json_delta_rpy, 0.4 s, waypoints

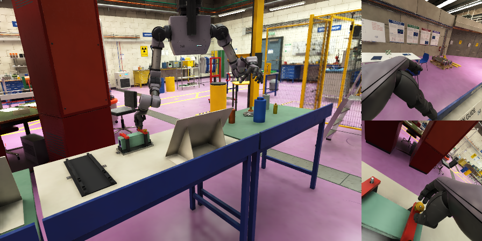R 238 -406 127, -1 0 -100, -90 -44 0, 34, tips 14 22 124, 23 71 125, 5 71 125, -11 41 60, -27 38 54. L 459 262 427, 40 -63 -66, -92 -32 -24, 96, tips 15 12 123, 26 -105 124, 5 -106 125, -16 -106 122, -40 -102 103. Base. Camera 1669 -280 569, -95 11 -28, 12 99 -4

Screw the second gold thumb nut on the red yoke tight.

{"right": {"position": {"x": 0.3, "y": -0.7, "z": 0.1}, "rotation": {"roll": -0.1, "pitch": -0.5, "yaw": 18.3}, "thumb": {"thumb_x": 1.0, "thumb_y": 0.6, "thumb_z": 0.1}, "index": {"index_x": 0.4, "index_y": 0.9, "index_z": 0.1}, "middle": {"middle_x": 0.0, "middle_y": 0.6, "middle_z": 0.0}, "ring": {"ring_x": 0.0, "ring_y": -0.5, "ring_z": 4.9}, "little": {"little_x": 0.0, "little_y": -0.4, "little_z": 4.3}}, "left": {"position": {"x": 0.3, "y": 0.1, "z": 0.0}, "thumb": {"thumb_x": -0.1, "thumb_y": -0.1, "thumb_z": 0.0}, "index": {"index_x": 0.0, "index_y": 0.1, "index_z": 0.0}, "middle": {"middle_x": 0.0, "middle_y": 0.1, "middle_z": 0.0}, "little": {"little_x": 0.0, "little_y": 0.1, "little_z": 0.0}}, "base": {"forward": 0.0, "left": -0.1, "turn_left": 0.0}}
